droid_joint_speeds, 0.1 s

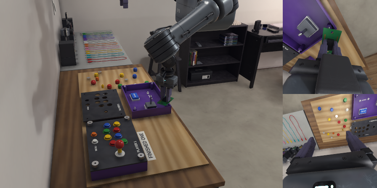R joints 13 132 -2 131 -69 39 132, 305 -421 490, 0 0 -100, 0 100 0, 94. L joints 69 28 -115 130 -74 -37 54, 210 123 118, 1 0 -100, -68 73 -1, 19. Torso joints 709. Base. Camera 597 1168 720, -22 -86 -46, -97 25 0

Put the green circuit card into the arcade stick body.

[0.00, 0.00, 0.00, 0.00, 0.00, 0.01, 0.00, 0.00, 0.55, -1.13, -0.14, -0.42, 0.26, 0.71, 1.65, 0.86, -0.002, 0.000, 0.000, 0.00]
